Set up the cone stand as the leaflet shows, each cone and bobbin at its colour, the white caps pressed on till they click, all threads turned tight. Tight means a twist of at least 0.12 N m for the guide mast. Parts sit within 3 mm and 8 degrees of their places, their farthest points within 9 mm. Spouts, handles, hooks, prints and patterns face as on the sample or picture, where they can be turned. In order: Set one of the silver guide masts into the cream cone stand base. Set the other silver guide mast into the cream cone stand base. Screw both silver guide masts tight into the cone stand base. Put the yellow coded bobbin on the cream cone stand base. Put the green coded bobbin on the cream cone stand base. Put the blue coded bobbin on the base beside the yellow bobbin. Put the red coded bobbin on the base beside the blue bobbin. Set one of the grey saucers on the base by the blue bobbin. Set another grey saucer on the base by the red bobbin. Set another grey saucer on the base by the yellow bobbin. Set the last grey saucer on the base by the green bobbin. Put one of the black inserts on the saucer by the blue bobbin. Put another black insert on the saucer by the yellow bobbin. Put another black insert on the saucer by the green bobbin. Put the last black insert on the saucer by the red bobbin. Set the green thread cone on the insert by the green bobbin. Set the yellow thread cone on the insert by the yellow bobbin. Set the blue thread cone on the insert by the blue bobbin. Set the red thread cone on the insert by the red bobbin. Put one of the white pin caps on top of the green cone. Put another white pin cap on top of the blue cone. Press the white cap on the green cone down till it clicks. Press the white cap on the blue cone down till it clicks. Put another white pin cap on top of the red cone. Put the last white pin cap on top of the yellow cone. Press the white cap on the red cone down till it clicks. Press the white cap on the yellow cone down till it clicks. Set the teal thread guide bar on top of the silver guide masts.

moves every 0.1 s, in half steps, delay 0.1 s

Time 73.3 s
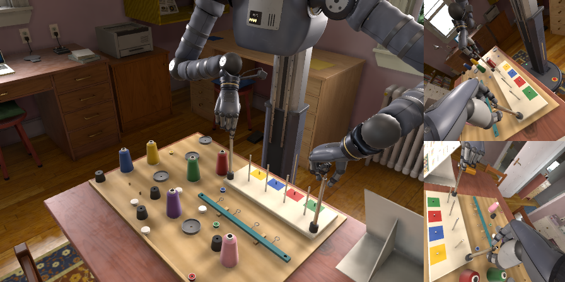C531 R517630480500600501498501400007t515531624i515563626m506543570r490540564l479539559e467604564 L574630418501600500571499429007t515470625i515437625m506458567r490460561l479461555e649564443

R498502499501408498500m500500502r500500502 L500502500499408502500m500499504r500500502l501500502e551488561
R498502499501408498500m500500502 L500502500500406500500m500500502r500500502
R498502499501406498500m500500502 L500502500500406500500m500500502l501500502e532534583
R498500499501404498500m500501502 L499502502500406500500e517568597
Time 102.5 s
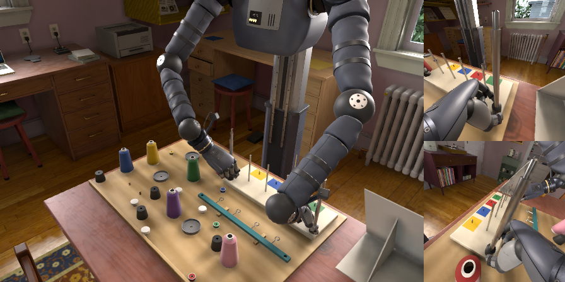C531 R516671479525593528575500434017t515523624i515569625m506543565r491540558l478540552e461597548 L573671418556583496494500400018t515475624i515430626m506456565r490460558l478460553e589587433

Rt500501500i500499500m500500505r500499503 Lt500499500i499502500m500500507r500500506l501501505
R500502500500488500500m500500504r500500502l500500502 L501502498500488500500t501495500i500504500m500500504
R502502501500472500500t500502500i500499500r500500502l500500502 L501502498500472500500t500499500i500500501r500500503l500500503
R502502499500464500500r500500502 L499504496500462500500i500501500
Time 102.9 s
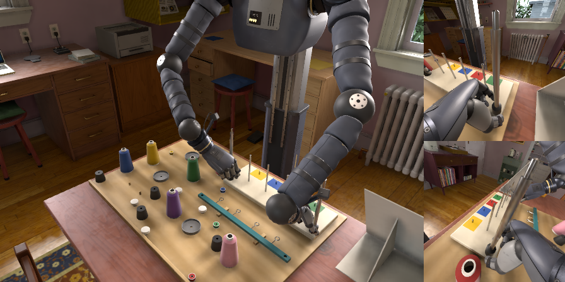C531 R516671480524593529577500436020t515521624i515571625m506543572r490540563l479539557e461596547 L573671418556583498497500400019t515477624i515428625m506457574r490460565l479461559e589587433

R503502497500464500500m500500501r500500502l500500502 L500504494500462500500
R502502499500464500500 L502502494500464500500
R501502498500464500500t500502500i500499500 L501502496500464500500t500499500i500502500
R502502501500472500500t500505500i500495500 L501502498500474500500t500495500i500505500
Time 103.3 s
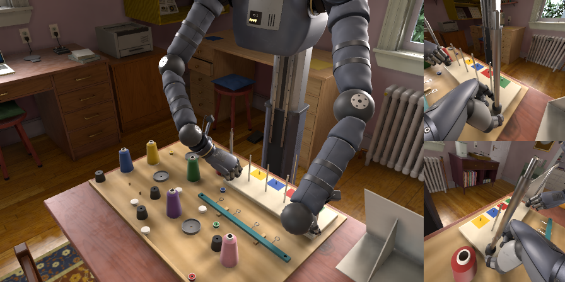C531 R516671479516593534591500459020t515522624i515571625m506543574r490540566l479539560e464595538 L573671417555583513524500403020t515477624i515429625m506457574r490460566l479461560e589587433

R502502501500486500500t500505500 L501502498500486500500
R500502500500494500500t500505500i500495500 L500502500500494500500t500496500i500505500
R498502499500496500500t500499500i500495500 L500502500500496500500t500496500i500505500
R500502500500496500500t500499500i500495500 L498504499500496500500t500496500i500500499
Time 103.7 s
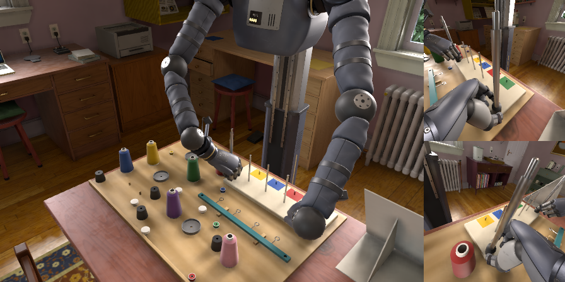C531 R516671479511593536596500472013t515527625i515566625m506543574r490540566l478539560e467595534 L573671418552583521537500407013t515473624i515433626m506457574r490460566l479461560e589587433

R502502501500496500500t500502499i500498499 L501504498500496500500t500500499i500502500
R500502500500496500500t501510498i501492497m500501499r500500499l500500499 Lt501493498i501510498m500500499r500500499l500500499
Rt501518496i502485495m500500497r500500497l501500497 L500502500500498500500t501486496i502518495m500500497r500500497l501500497
R500502500t502520494i503481493 Lt501482494i503522492m500500497
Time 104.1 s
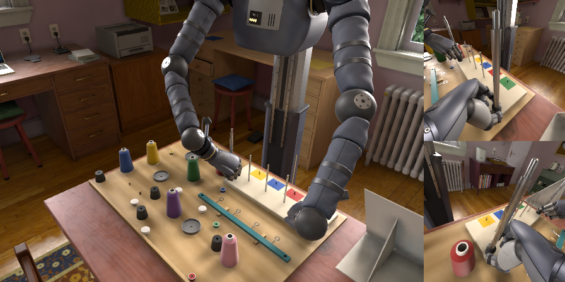C531 R516671479510593536597500475011t515528624i515564625m506543574r490540566l478539560e467594533 L573671418552583522539500408011t515471624i515434626m506457574r490460566l479461560e589587433

Rm500500497r500500497l501501497 Lm500500497r500500497l501499497
Ri503481493m500500497r500500497l501501497 L499502498t502481494m500500497r500500497l501500497
R500502500500504500500m500500497 L499502498500504500500m500500497r500500497l500500498
R500502500500510500500t501519494i503481494m500500497r500500497l500500498 L499502498500510500500m500500497r500500497l500500498
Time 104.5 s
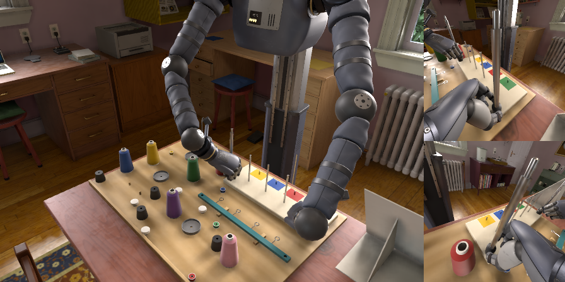C531 R516671479510593536597500475009t515529624i515563625m507544569r490540561l479540555e467594532 L573671418552583523540500408009t515470624i515436625m506456569r490460561l479461555e590587433

R500502500500520500500e481498521 L498502499500520500500e500492494
R498502501500530500500m500500497r500501497l500500498 L498502501500530500500m500500497r500499497l500499498
R498502501500536500500 L499502502500536500500
R498502501500536500500t503519494m500500497l500501498 L499502502500538500500m500500497l500499498
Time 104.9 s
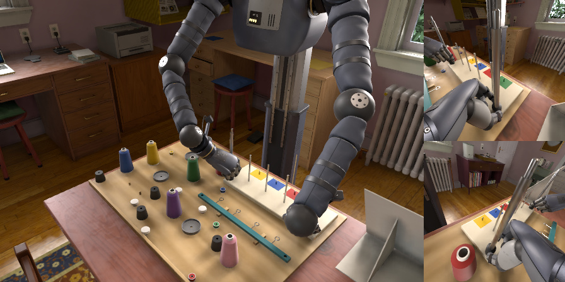C531 R516671480516593534591500459009t513529624i515563625m507544566r490540558l479540553e464595537 L573671418555583514524500403009t516470624i515436625m507456566r490459558l479460553e588587433

R498502501500536500500t505515496i503485495r499501499 L499502502500538500500t500482494m500499498r499499498
R498502501500536500500t504509498i501491497 L499502502500536500500t500484495i503518494
R500502500500528500500t502504499i500496499r500500499 L499502502500526500500t500493498i501508498r500499500
R500504500500514500500t500499500i499500500m500500501r501499501l500499501 L500502500500514500500t500501500i500499500m500501501r501501501l500500501
